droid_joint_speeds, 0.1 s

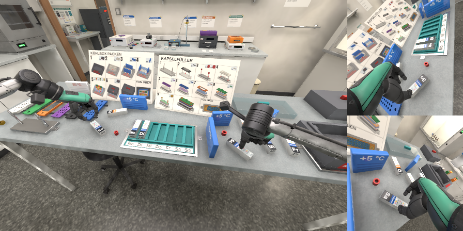R joints 60 60 -64 127 37 -108 105, 437 -259 941, 0 0 -100, 63 -78 0, 18, tips 15 24 124, 15 69 125, 7 44 74, -10 40 66, -21 39 59. L joints 82 72 -79 76 116 -64 -54, 532 407 971, -1 -1 -100, -64 77 0, 17, tips 15 -24 124, 15 -69 125, 7 -43 74, -10 -40 66, -22 -39 59. Torso joints 280. Base. Head 3 36. Camera 126 4 1343, 75 4 -66, 5 -100 0

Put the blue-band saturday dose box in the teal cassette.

[-0.03, -0.10, -0.05, -0.08, -0.09, 0.02, 0.01, 0.73, 0.000, 0.000, 0.000, 0.000, 0.000, 0.000, 0.000, 0.000, 0.000, 0.000, 0.000, 0.000, 0.000, 0.000, 0.000, 0.00, 0.01, 0.00, 0.01, 0.00, 0.00, 0.01, 0.82, 0.000, 0.000, 0.000, 0.000, 0.000, 0.000, 0.000, 0.000, 0.000, 0.000, 0.000, 0.000, 0.000, 0.000, 0.000, 0.000, 0.000, 0.000, 0.00, 0.00, 0.00]
